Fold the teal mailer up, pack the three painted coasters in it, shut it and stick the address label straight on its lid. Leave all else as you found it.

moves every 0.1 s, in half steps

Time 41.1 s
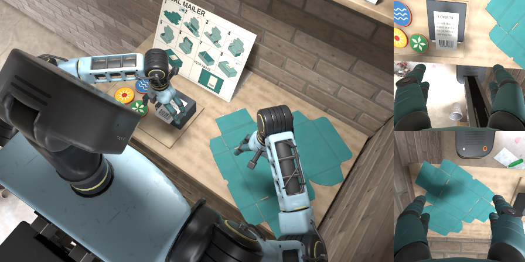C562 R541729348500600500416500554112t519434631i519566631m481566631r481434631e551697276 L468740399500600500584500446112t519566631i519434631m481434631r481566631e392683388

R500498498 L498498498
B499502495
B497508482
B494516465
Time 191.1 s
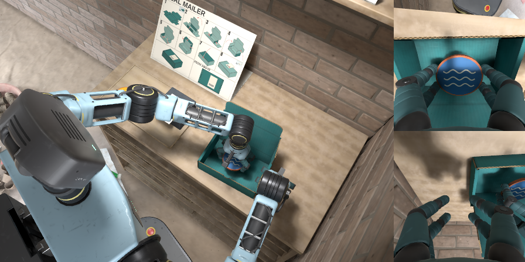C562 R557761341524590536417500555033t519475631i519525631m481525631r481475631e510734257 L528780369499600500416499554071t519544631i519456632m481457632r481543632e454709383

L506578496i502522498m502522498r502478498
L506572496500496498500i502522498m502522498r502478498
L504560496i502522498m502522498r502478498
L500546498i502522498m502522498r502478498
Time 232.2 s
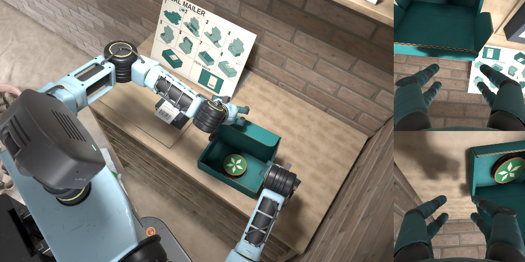C562 R561757345522590538420495559044t519470631i519530631m481530631r481470631e512733262 L522733394536575555412508546073t519544631i519456631m481456632r481544632e440691408

R529466531506510508500t500495500i500505500m500505500r500494500 L431508544476486495500t500501500i500498500
R529464531508510508500i500504500m500504500 L431508544476486495500e417498537
R529466531508510508500t500495500i500506500m500506500r500494500 L431508542474484495500i500501500
R529466531508510508500r500496500e515480546 L435514540474484495500t500496500i500506500m500506500r500495500
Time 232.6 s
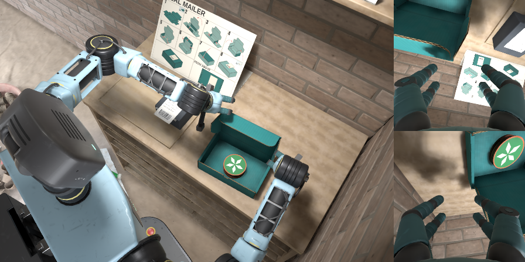C562 R567752351520589540424489564053t519465631i519535631m481535631r481465631e516729269 L511735401534582547409517537076t519546631i519454631m481454632r481546632e426691414

R529466529506512508500t500495500i500506500m500506500r500495500 L443520538474484495500t500498500i500502500m500502500r500498500
R527466531506512508500r500496500 L459526531474484497500t500495500i500507500m500507500r500493500
R529466529506512508500t500495500i500505500m500505500r500495500 L479526523476484497500t500499500i500501500m500501500r500499500
R529466531506512508500i500504500r500496500 L500520512476482497500t500497500i500505500m500505500r500496500
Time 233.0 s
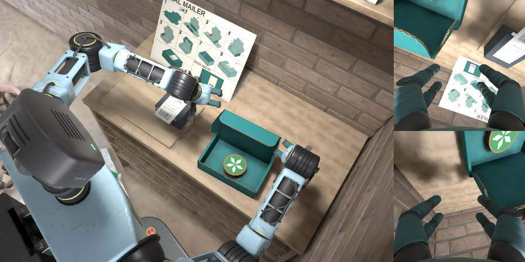C562 R571746356518589542429482568064t519460631i519540631m481540631r481460631e519726276 L503739407532587537406524525067t519542631i519459631m481459632r481542632e415692417

R527466533506512510500 L520512505478482497500t500500499i500501500m500500499r500500499
R517470543505518516500 L532506499478480497500t500496499i500506499m500506499r500495499
R504476552501524522500i500499500m500499500r500501500 L540502497478480497500t500499500i500500499m500500499r500500499
R486484558497528528500t500504500i500492500m500493500r500507500 L542502497478480495500r500499500
